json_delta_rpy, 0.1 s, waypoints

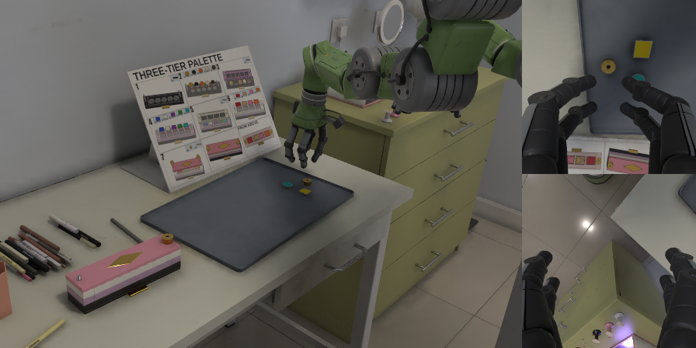R 436 -260 203, 0 0 -100, 60 80 0, 126, tips 18 -74 147, 18 74 147, -18 74 147, -18 -74 147. L 579 5 74, 7 2 -100, -25 97 0, 29, tips 18 22 147, 18 -23 146, -18 -23 147, -18 22 146. Base. Camera -418 964 695, 69 -57 -44, -61 -79 6

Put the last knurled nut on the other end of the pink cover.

{"right": {"position": {"x": 0.2, "y": -0.4, "z": -0.2}}, "left": {"position": {"x": 1.5, "y": -0.9, "z": -37.4}, "grip": 0.21, "thumb": {"thumb_x": 0.0, "thumb_y": -0.1, "thumb_z": 0.0}, "index": {"index_x": 0.0, "index_y": 1.0, "index_z": 0.0}, "middle": {"middle_x": 0.0, "middle_y": 0.5, "middle_z": 0.1}, "ring": {"ring_x": 0.0, "ring_y": -0.5, "ring_z": 0.0}}, "base": {"forward": 0.9, "left": -0.5, "turn_left": 0.0}}
